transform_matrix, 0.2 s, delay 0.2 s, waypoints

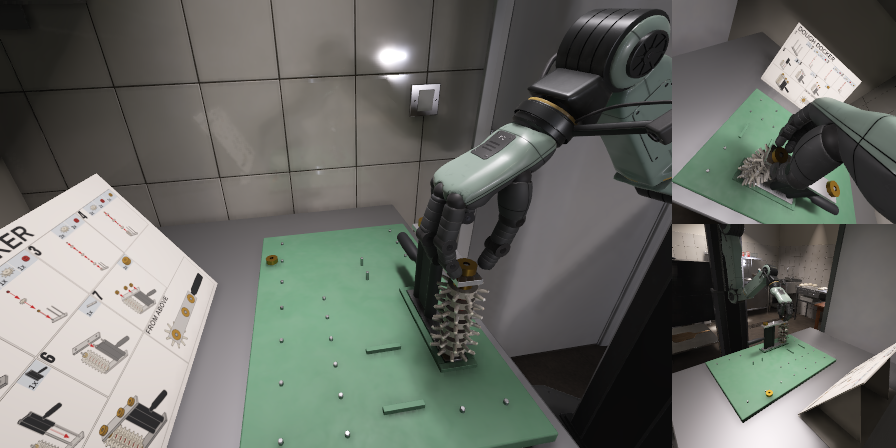R 469 144 190, -1 -1 -100, 99 11 -1, 28, tips 20 33 149, 30 79 150, 8 80 150, -13 48 76. Base. Camera 631 481 422, 2 -89 -46, -100 0 -4
matrix: -0.110 0.994 -0.008 0.469 0.994 0.110 -0.006 0.144 -0.006 -0.009 -1.000 0.190; gripper: 0.028; thumb: 0.020 0.033 0.149; index: 0.030 0.079 0.150; middle: 0.008 0.080 0.150; ring: -0.013 0.048 0.076
base: 0.000 0.000 0.000

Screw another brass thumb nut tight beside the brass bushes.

matrix: -0.404 0.915 -0.003 0.470 0.915 0.404 0.001 0.145 0.002 -0.002 -1.000 0.190; gripper: 0.027; middle: 0.008 0.079 0.150; ring: -0.013 0.048 0.079
